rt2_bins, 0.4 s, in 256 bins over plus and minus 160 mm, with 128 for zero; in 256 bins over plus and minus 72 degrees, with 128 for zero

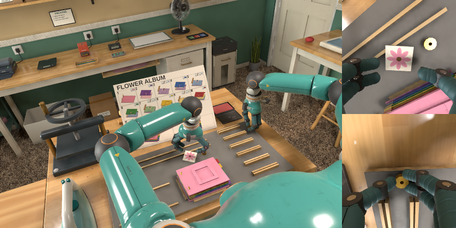R 549 -312 911, 1 0 -100, -100 1 -1, 10, tips 0 -13 144, 12 13 145, -12 16 146. L 498 6 942, 15 1 -99, -61 -79 -10, 51, tips 0 34 132, 12 -33 133, -12 -33 133. Base. Camera -157 262 1638, 78 -23 -59, -35 -93 -10

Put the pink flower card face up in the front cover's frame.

0 128 128 128 128 128 128 255 128 128 128 128 128 128 128 128 128 130 128 116 127 128 128 152 128 128 128 128 128 128 128 128 128 128 128 128
